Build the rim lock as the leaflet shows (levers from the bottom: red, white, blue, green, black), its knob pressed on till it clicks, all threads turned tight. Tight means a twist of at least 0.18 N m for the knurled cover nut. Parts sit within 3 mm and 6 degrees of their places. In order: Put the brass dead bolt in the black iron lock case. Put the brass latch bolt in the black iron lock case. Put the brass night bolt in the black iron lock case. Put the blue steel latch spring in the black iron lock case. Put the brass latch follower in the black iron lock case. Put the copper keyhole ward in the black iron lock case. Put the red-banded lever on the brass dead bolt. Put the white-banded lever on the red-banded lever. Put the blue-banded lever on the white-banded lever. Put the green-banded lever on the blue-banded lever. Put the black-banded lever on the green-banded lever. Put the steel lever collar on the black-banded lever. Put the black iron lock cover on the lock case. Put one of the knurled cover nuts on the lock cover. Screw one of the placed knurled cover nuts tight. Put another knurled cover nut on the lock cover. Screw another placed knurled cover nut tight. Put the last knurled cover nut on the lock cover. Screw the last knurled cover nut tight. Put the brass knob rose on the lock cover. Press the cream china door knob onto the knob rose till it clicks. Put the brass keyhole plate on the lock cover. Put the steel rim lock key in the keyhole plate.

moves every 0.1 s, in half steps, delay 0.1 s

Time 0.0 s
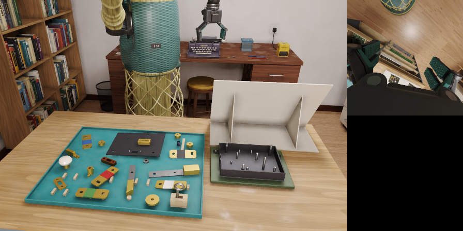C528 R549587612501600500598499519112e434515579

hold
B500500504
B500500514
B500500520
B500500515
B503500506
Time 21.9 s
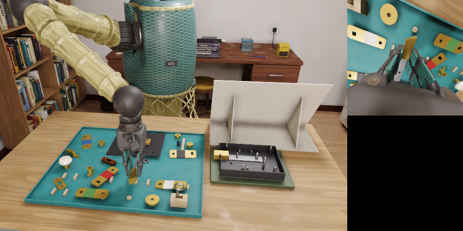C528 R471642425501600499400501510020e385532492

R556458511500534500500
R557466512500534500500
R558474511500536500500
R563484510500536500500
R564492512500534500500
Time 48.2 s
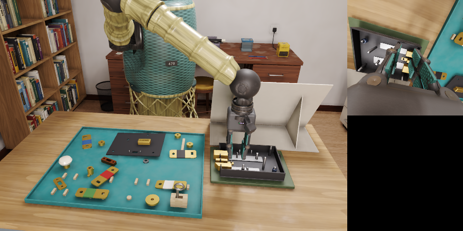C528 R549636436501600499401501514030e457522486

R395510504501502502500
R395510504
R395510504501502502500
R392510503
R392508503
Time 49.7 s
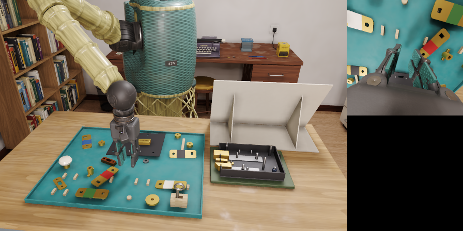C528 R460645438501600500402501519030e387516499

R394510505
R400510503
R411508505498502501500
R432506503
R455504504501502502500
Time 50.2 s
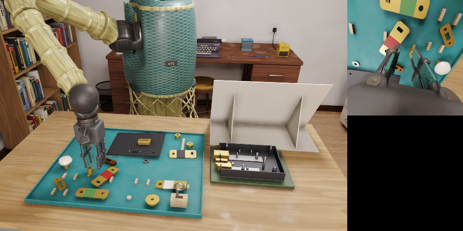C528 R432648439501600499402501520030e366520510

R478500501
hold
hold
hold
R504510499498492501500
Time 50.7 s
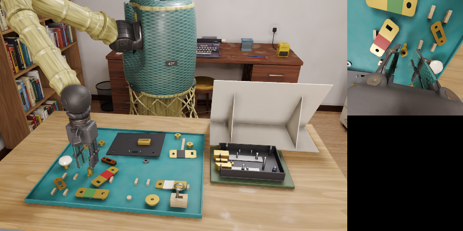C528 R428648439500600500402500521030e362521512

R506520498498486501500
R506522498498490501500
R503520500
R501518502500498500500
R501514502
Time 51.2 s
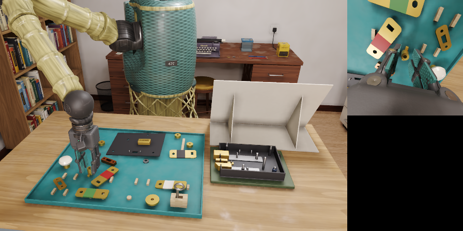C528 R429653439499600499401500514030e364523510

R500508500
hold
hold
R501498502500500500470
hold
hold
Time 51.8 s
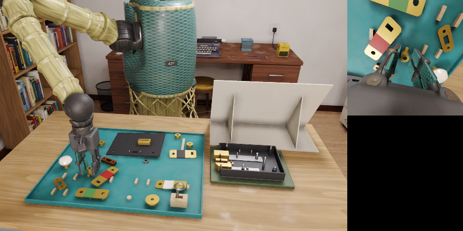C528 R429655439500600499401500513029e364524509

hold
hold
hold
R507482500
R518466501e510478507
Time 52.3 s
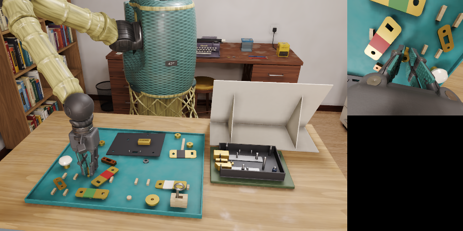C528 R429655439500600499401500513015e364524509

R553466500
R586474501
R604484499
R609488498
R608488501
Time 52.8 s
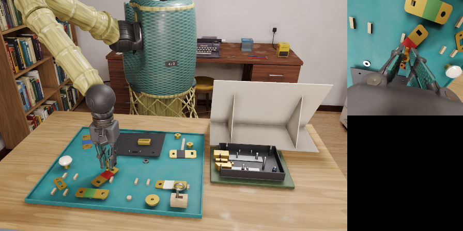C528 R449648439499600499401499513015e375518505

R608488501
R610488500
R610490500
R608490501
R607488499
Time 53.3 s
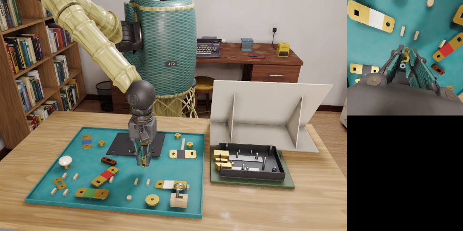C528 R479645439499600500401499513015e398515495

R607488499
R608490501
R608488501e585500483
R610488500499498498500e588502487
R607490499
